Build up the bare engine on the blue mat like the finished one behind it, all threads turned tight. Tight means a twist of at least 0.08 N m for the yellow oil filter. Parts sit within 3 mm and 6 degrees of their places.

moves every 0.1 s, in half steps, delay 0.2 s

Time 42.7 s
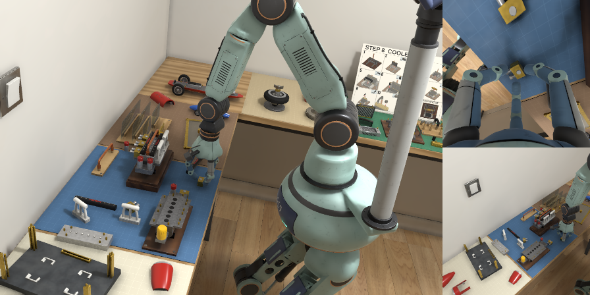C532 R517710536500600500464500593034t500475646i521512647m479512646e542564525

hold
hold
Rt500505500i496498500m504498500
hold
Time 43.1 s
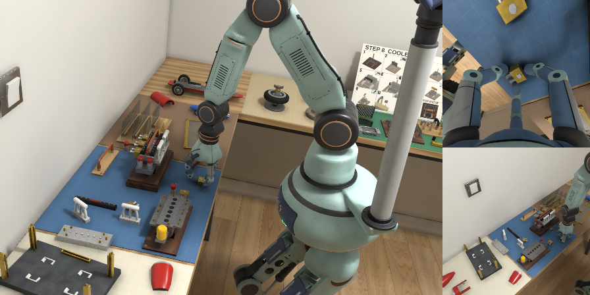C532 R517712536500600500464500593034t500475646i521512647m479512646e541565525

Rt500505500i496498500m504498500
Rt500499500i496497500m500499500
Rt500503499i497498499m503497499
Rt500509496i490494495m511493495
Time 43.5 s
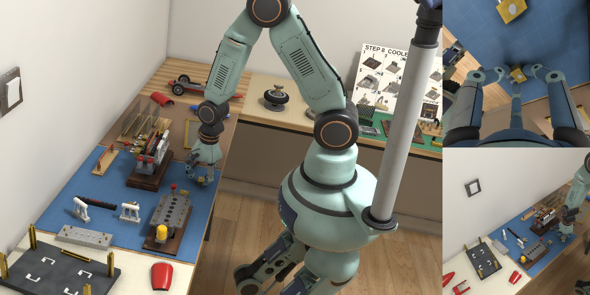C532 R517711536500600500464500593027t500479647i518511647m481511647e541565525

Rt500516493i485491491m518490490
Rt500514494m516491491
Rt500511495i489493494m512492493
Rm511492494
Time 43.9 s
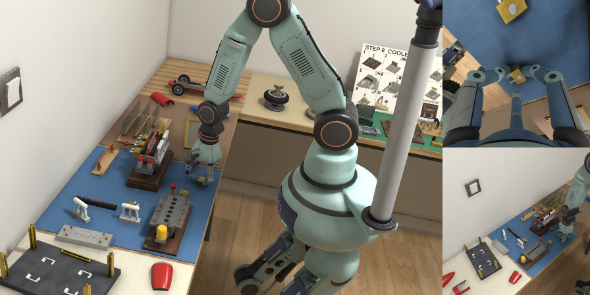C532 R517712536500600500464500593023t500480646i516509646m483510646e541565525

hold
hold
R500486500
R499470496
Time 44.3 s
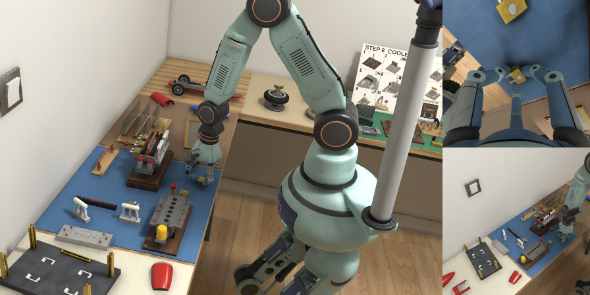C532 R517712536500600500464500593023t500480646i516509646m483510646e541565525

R496452480
R491442459
R486448431500502500500
R480460411i489492494m512491493
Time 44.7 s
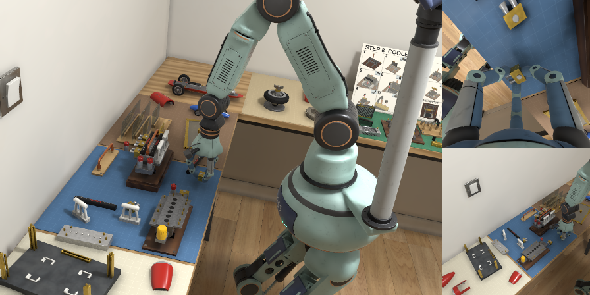C532 R516702531500600500464500593023t500480646i516509646m483510646e548559521

R477470401t500513494i487491492m514490492
R474472398t500514494i485490492m516489491
R476474398498502499500t500515493i484490491m517488490
R477476401
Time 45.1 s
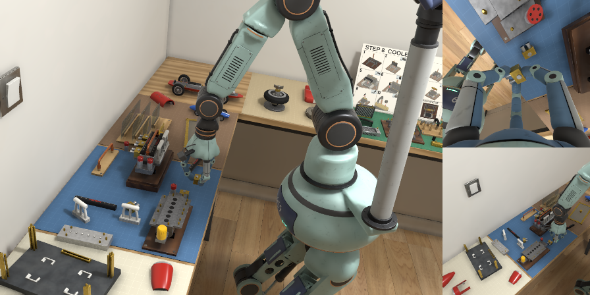C532 R511695511500600501465499594023t500480646i516509646m483510646e554555511

R481482415i485490491
R483490433
R490502461t500513494i488492493m514490492
R496512486t500511495i491493495m511492494
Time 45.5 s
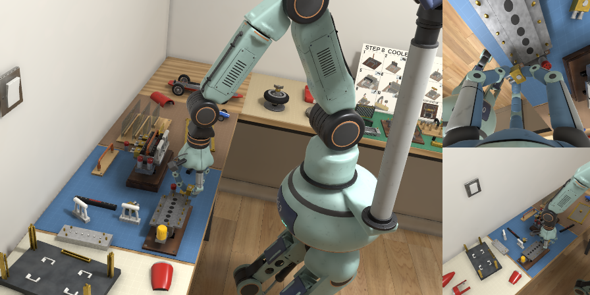C532 R507691493500600501466499594022t500480646i516509646m483510646e555556505

R499512497
R500508500m511491494
Ri490493495
hold
